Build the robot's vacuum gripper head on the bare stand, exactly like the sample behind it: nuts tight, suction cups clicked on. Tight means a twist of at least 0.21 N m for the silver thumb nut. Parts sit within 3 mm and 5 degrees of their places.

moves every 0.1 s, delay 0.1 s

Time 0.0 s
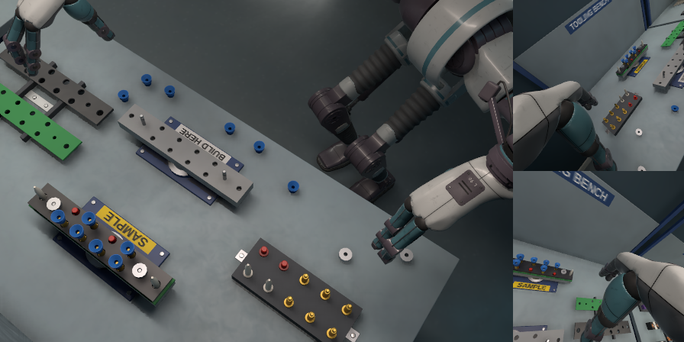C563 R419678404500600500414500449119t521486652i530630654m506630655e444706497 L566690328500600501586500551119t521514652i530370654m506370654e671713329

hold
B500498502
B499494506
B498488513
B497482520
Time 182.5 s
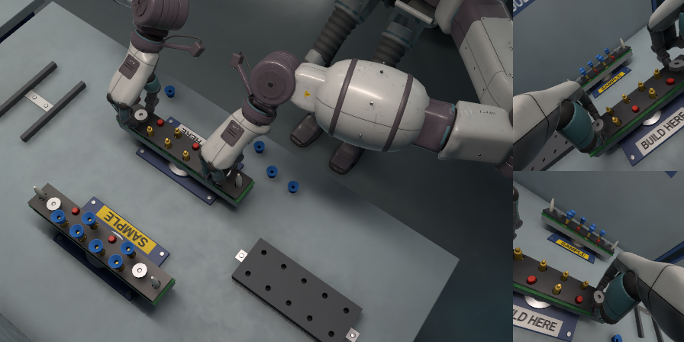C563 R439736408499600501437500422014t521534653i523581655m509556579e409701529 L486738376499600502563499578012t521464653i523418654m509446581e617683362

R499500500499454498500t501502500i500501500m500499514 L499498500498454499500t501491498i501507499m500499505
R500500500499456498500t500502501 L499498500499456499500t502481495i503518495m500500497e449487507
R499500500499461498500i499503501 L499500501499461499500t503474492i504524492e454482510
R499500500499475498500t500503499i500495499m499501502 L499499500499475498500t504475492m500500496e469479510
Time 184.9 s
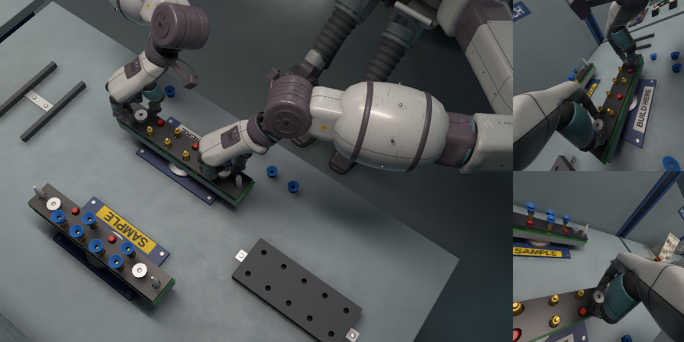C563 R439736408500600500403500477013t520535653i523580654m509555579e412696515 L486738376499600500597501523011t521463653i523418654m509444579e626686363

R500501500500470500500 L500501500500470500500i500499500
R499500501500460500500 L499499501500460500500
R499500502500456499500 L498499502499456500500e470482501
R499500501499454499500 L499499501499454500500
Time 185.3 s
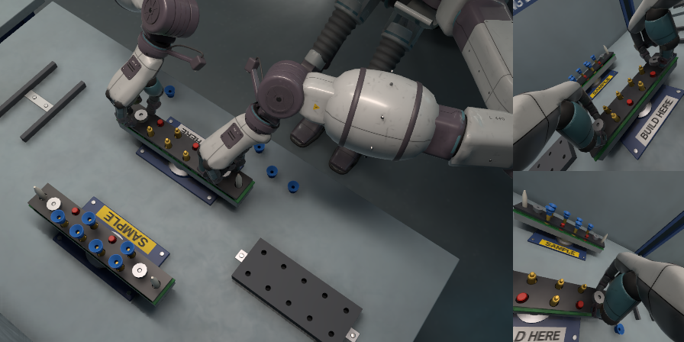C563 R439736408499600501421500438013t520535652i523581654m509555579e410696524 L486738376500600502579499561013t521464653i523417654m509444579e622685362

R499500501499454499500 L499499500499453500500e456481503
R499500501499454498500t502500501i500499500m500499513 L499499500499454500500i499499500m500502514
R500500500499455498500t502511498i501488497m500499511 L499498500498455499500t500498500i500503500e450485506
R499501500499457498500t503521495i503479494m500500505 L499499501498457498500t500501500e450483509
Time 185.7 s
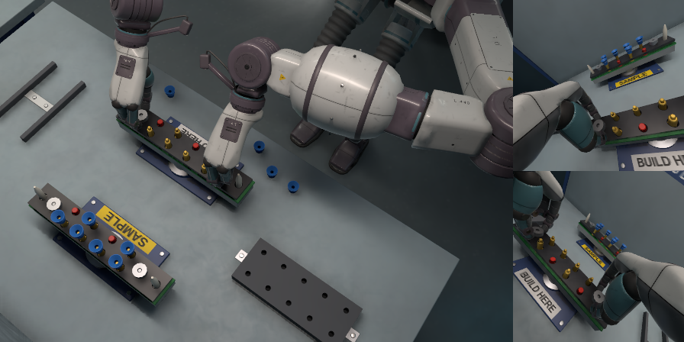C563 R439736408499600501475501403012t521535652i523581654m509554586e408700538 L486738376498600502525499597013t521464653i523417654m509446585e606679363

R499500499499469498500t503524492i504475491m500500496 L499499500499469498500e463481510
R500500500499485498500t502524492i504475491m500500496 L499499500499485499500t500499500i500499500e481483508
R501500500499506499500t502524492m500500496 L501498500499506499500t501488498i501510498m500500498
R501500500500525500500m500500496 L501499500499525499500t502478494i503519494m500501496e524498497
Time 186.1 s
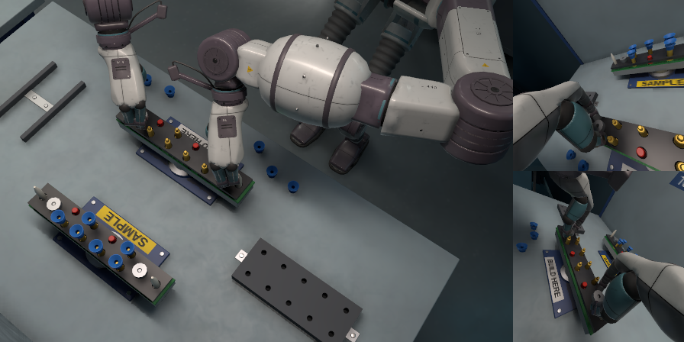C563 R439736408500600500510500401008t522538652i523578654m509554585e408704541 L486738376499600501490499600012t521464653i523419655m509446593e592673366

R500500500500538500500t503523493i504477492e501497493 L501500499500538499500t502474491i504525491e540513492
R500500500500543501500t503521493i504478492m500500496 L501500499500543500500t502478492i504522492m500500496
R500500500500545501500t503520494i503479493m500501497 L501501499500545500500t501479494i503520494m500500496e549519493
R500500500500547501500i503480493 L501500499501547500500t501480494i503519494m500500496
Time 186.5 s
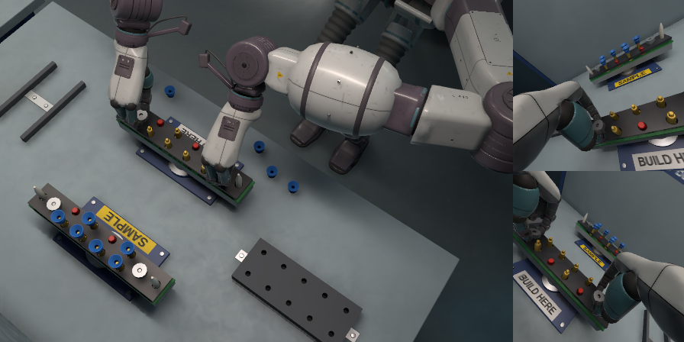C563 R439737408500600500458500409008t520538652i524578654m509554581e408703539 L486738376501600500542500591007t522461653i524421654m509446588e605676364

R500500500500548501500t504519494i503481494m500502499 L501501499501548500500m500500496e545519497
R500500499501545501500m500501499 L501501498501546501500t502482494i503518494m500500496
R500499499502542501500i503482494e509489455 L501501499501543501500t502483495i503516495m500500496e528516499
R500500499502534502500t503518495e509483463 L500502499502534501500t501485496i502515496m500500496
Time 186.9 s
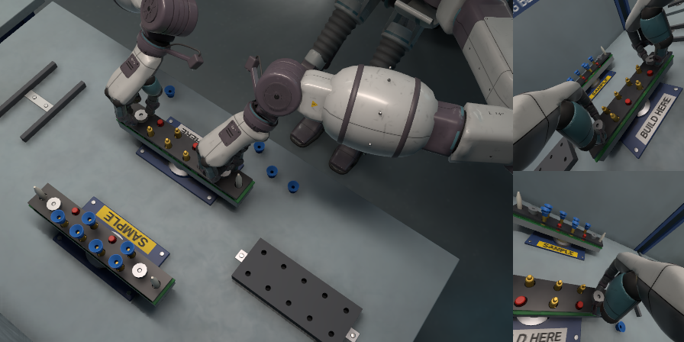C563 R439737408501600499411501454009t521538652i524578654m509556579e410700525 L486738376501600499589500545007t522461653i523421654m509446583e621682363

R500499499502519502500i502483495e507480478 L500501499502519501500m500499497
R499499500501508501500t502510498i501491498e504485491 L500501499501508501500t501492498i501508498m500499500
Rt501501500i500499500e502487498 Lt500499500i500501500m500500502
Rt501500500i500501500e502488499 L500502500501501500500t500500499i500499500
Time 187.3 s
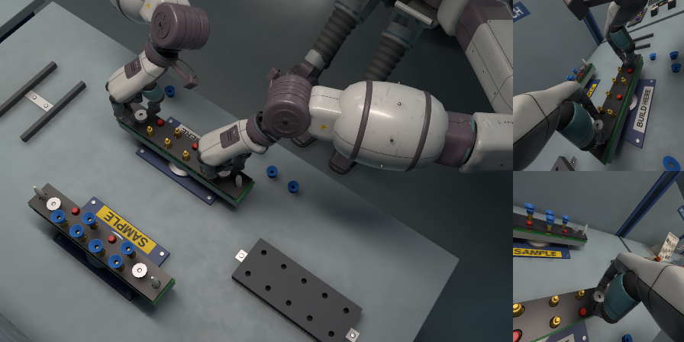C563 R439736408500600500402500478010t520537653i524578654m509556579e412694515 L486738376499600500598501522009t522462653i523421654m509446580e625686363

R500500500501501500500t501500500e502488499 L500502499501501500500
R500501500501494500500t501500499i500501499e500490506 L500501499500494500500t500501500i500499500
R500500500500479500500i500501500 L500500500500479500500e495500499
R500500501500466500500i500501500e491513533 L500500501500466500500t500501500i500498499
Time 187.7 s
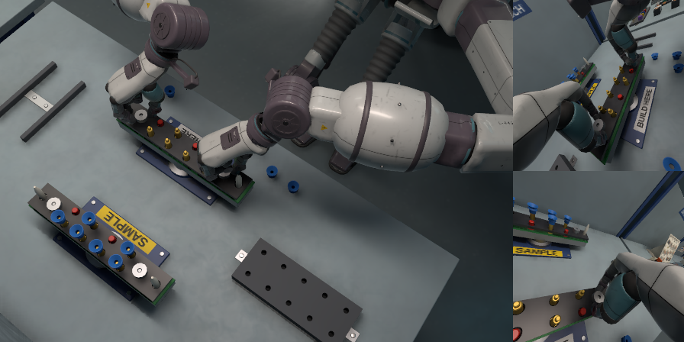C563 R439736407500600501404500472012t520535652i524580654m509556579e413689516 L486738376500600501596500528011t522464653i523419655m509446582e626686363

R499500501500459499500 L499500502499459500500
R499500500499456499500e492515543 L498499500499456500500e469484501
R500500500499454499500 L499498500499455500500
R500500501499455499500t500501500i500499500e496512537 L499498500499455500500t500503500i500499501m499500511e456482504
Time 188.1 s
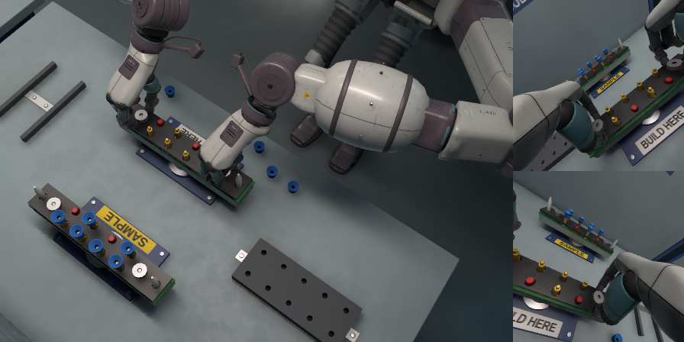C563 R439736408499600501436500424013t521535652i524581654m509556579e409694530 L486738376499600502565499576013t522465653i523417654m509446582e618683362

R499501501499456498500t501499501m499499514 L499499501498455500500t500497500i500500501
R499500500499457498500t501502501i500497500 L499499501498456499500t501487497i501509498m500499506e449485507
R499501500499460498500i499501500 L499499501499460498500t500499500i499500500m500499503
R500500500499473498500t500504500 L499499500499474498500t500503501i499498501e468489507
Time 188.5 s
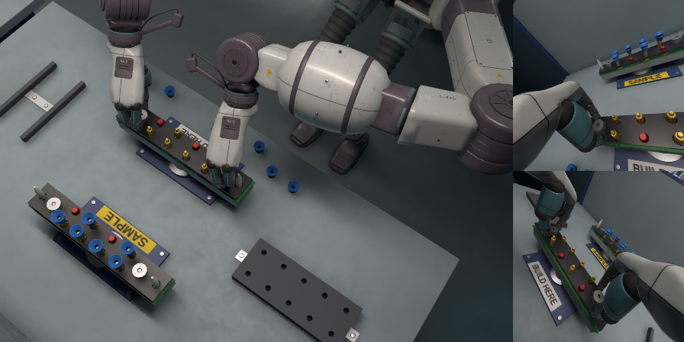C563 R439736408498600501493501400012t522535653i523581655m508554591e408698541 L486738376499600501507499600010t521463652i523419654m509446591e600677364

R500501500499490498500t500508498i501491498m500500499 L500499499499491499500t502492498i501507499m500500501e488489505
R501500500499512499500t501517495i503481495m500500496e500496503 L501498499499512499500t502481495i503519495m500500496
R502500500500530500500t502524492i504474491 L501499500500530499500t503472491i504526491
R502499500500540500500i504476492m500500496e501494489 L501499499500540499500m500500496e542505494
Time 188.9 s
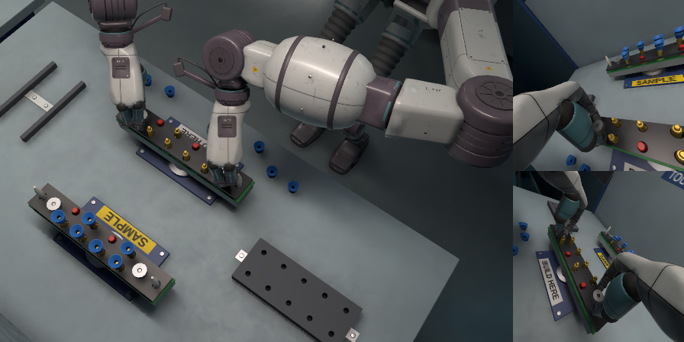C563 R438737408500600500496500400009t521538652i523580654m508555590e408700542 L486738376500600500504500600009t522463653i523421654m509446590e594674365

R502499499500544500500m500500496 L501499499500544500500t502474491i504523492m500500496
R501499499500546501500t504521493i504478493 L501500499501546501500m500500496e551515495
R501499499501548501500t504520494i503479493m500500496 L502500499501548501500m500500496
R501499499501547501500t504519494i503481494m500500496e507487456 L501500498501548501500t502475492i504521493m500500496e543518498
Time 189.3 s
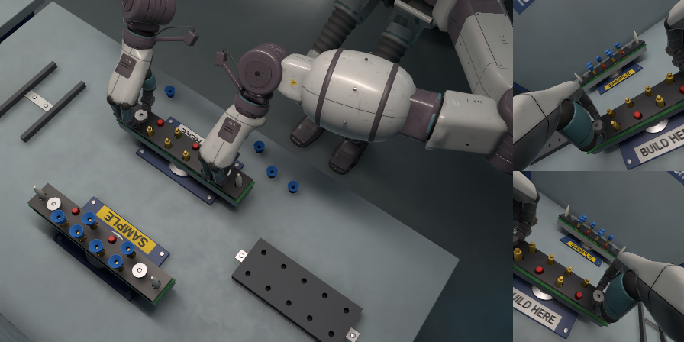C563 R439737408501600500437500422008t521538652i524579654m508555585e409697536 L486738376501600500563499578008t522462653i524421654m509446585e611678363

R501499499501544502500t503517495i502482495 L501501498501545501500t501476492i503521493m500500496
R500499499501541502500t503516495i502484495m501500496e510487456 L501500499501541501500t501477493i503520494m500500496
R500499498501529502500t503515496e509486467 L500501498501529501500t501478493i502519494m500499497
Rt503514496i502486496m500501497 Lt501480493
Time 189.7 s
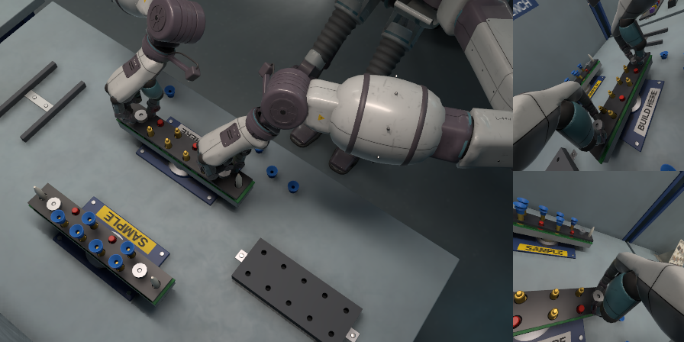C563 R439737408501600499404500472009t521537653i523578654m509555581e411693520 L486738376500600499596500528008t522462653i524421654m509446580e624684363

R500499499501503501500i502487496 L499500499501503501500t500480494i502518495m500499499
R500499499501501500500 Lt500481494
Ri502488496 Li503517495
Rt503513497i502489497 Lt500483495i502515496
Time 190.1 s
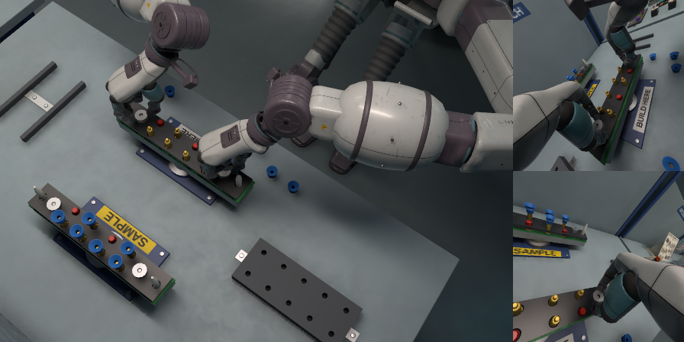C563 R439737408500600500403500478010t521537653i523578654m509556579e413691516 L486738376499600500598501522009t523462653i523421654m509444579e626686363

Rt502506499i501495499e501495499 L500501499t500492498i501507498
R499499499500501500500t500499500i500499500e501490501 L500501499500501500500t500501500i499500500
Ri499500500e502488500 L500501499500502499500i500499500
R500500499500501500500t500499500i500501500e502490499
